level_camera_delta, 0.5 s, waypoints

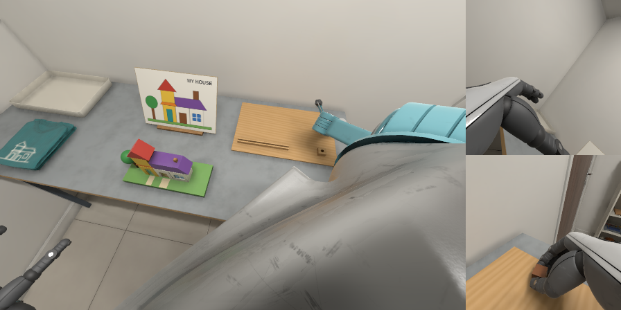R 419 608 534, 0 82 57, 100 0 1, 16, tips 15 30 124, 20 61 125, 4 61 125. L -380 365 42, 15 1 99, 96 25 -15, 96, tips 15 12 123, 21 -106 124, 4 -106 125. Base. Head -38 58. Camera 642, 0 85 53, 100 0 0

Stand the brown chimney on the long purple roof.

R343445429499464501485t502523492i500485494m500493497 B500500500
